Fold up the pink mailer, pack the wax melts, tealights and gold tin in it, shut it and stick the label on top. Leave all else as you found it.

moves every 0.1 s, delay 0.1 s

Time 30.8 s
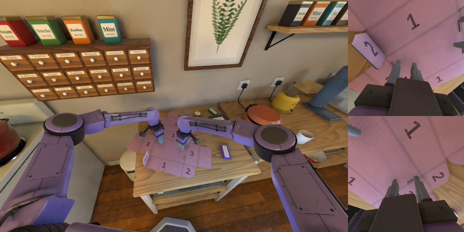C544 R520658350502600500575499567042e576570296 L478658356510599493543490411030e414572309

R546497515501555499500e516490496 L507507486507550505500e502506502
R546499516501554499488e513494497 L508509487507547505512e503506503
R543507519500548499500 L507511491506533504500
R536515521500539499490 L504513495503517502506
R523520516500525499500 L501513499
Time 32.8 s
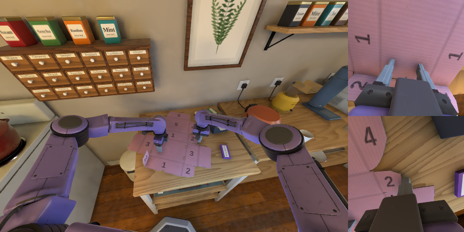C543 R542660361503600499597497477000e578570296 L480664351500600500477500403061e415575311

R484475504501500505500
R476474506501500506500
R469476507501500507500
R463483509501500508500
R459491510502499509500
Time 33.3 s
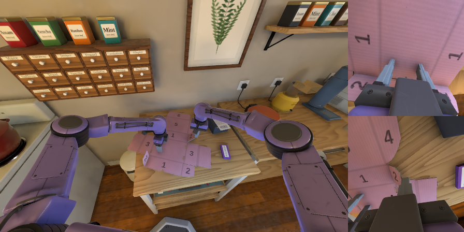C543 R533649364495600501597505476000e577566296 L480664351500600500477500403060e415575311

R458503510502499510500
R460511511502500511500e485519504
R465520509503500512500e490524504
R472526508503500513500
R482529506503500512500 L500507501
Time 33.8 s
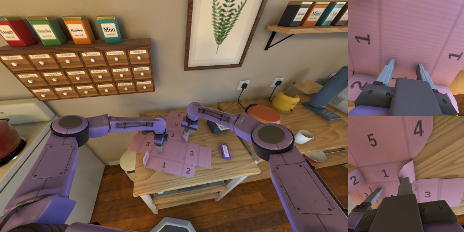C544 R518653367481598504595520477000e571572297 L481664351500600500476500403060e416575311

R490529504502500510500
R496524503502500506500
R498518502
R500510502
R500505498
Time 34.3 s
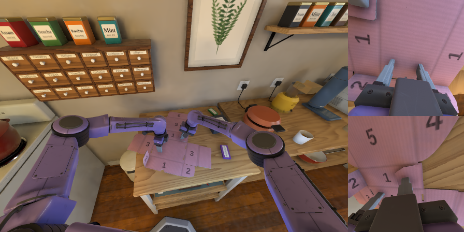C543 R514662368470595507593531478000e571581298 L481664351500600500477500403060e416575311

R497500483499500497500
R496495464498500494500e517473497 L499507501
R505494444497500491500e526462495
R520492437496500489500e531457490
R531495433496500487500e528454487
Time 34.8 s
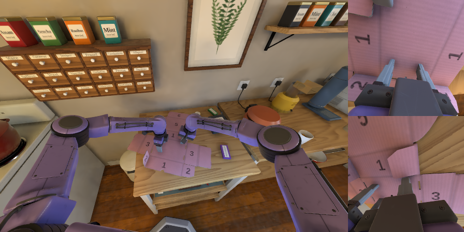C543 R515660352479598506595522477000e579568296 L481663351500600500476500403060e416575311

R534495433496500487500e523455485
R534495433496500486500e518458484
R534496433495500487500
R529504435496500488500
R523513440496500490500e498479493
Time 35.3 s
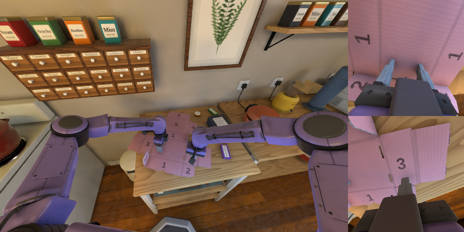C543 R528658325496600502597505477000e587554290 L481664351500600500476500403060e416575311

R514519459497500493500e495492499
R506518481e493504504
R496512498e491508506
R490505504
R490500504
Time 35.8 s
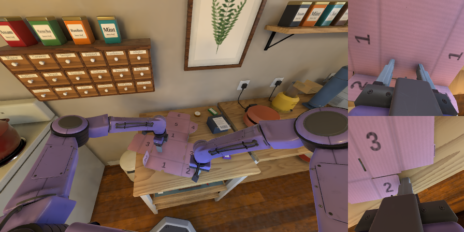C544 R532664311504600499597496477000e585550289 L481664351500600500476500403060e415575311

R494500503
R497497502
R497493502
R496487502501500502500
R494483503501500503500
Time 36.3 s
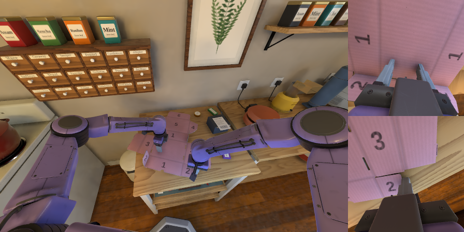C543 R530662312504600499597496477000e583549289 L480664351500600500476500403060e415575311

R490477504501500504500
R485474505501500505500e508491493
R478473507502500506500
R471476509502500507500
R465483511502500508500
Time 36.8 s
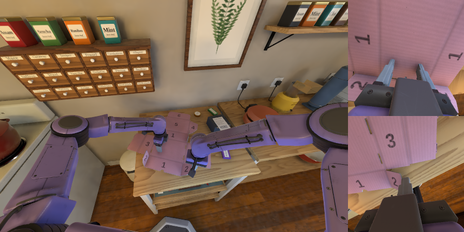C543 R525652313498600500597502477000e586545287 L480664351500600500476500403060e415575311

R460490512502500508500e489505506
R459502512502500509500
R460511511503500511500
R466519509503500513500
R472525508503500514500
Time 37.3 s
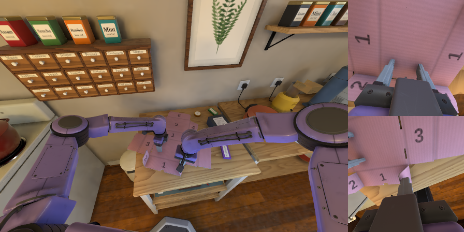C544 R509650317485599503596515477000e581547289 L481663351500600500476500403060e416575310

R481529506503500512500e501526509
R489528504503500510500
R495523502
R499517502
R500510502500500501500
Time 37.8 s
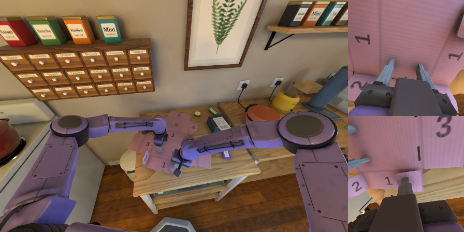C544 R502662318470595507593530478000e580557293 L481663351500600500476500403060e415575311

R500504502499500500500
R495491503498500494500
R490477505497500488500
R485462506496500483500e466476499
R486459504496497481500e465478498 L500505500
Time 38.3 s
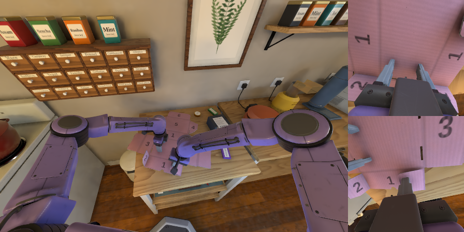C544 R500657319478597505595522477000e576555293 L480663351500600500476500403060e415575310

R489470500499479484500e475491500 L500497500
R492486496501459489510e487504503 L503489501
R495498494502444493508e498515505 L518488506
R496501493503440495516e501518506 L536491510500500500492
R497502493503439496500e502517505 L550499513500500500500
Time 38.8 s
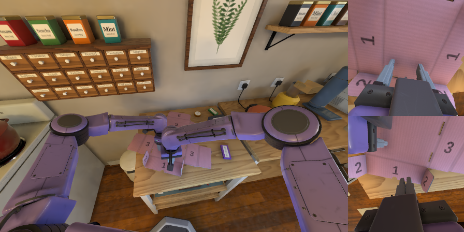C544 R496648318498600501594502534018e568553294 L486660352500600500476500403053e420574311

R497503495503439496512e502517505 L551502514500500500481
R497505497503439495500e503517504 L536507510
R497508497503442495512e502518504 L517512505501500499492
R496525495502456496500e497525505 L503515501
R495542494501473498512e491532506 L499513500
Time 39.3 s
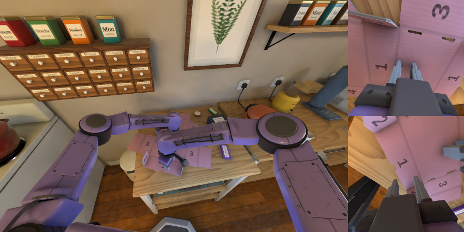C544 R494651316502600505533494594042e568562296 L499663356500600500476501403026e433578314

R496544495501488499500 L499510500500500500500
R498532499500496500506
R500516502
hold
hold
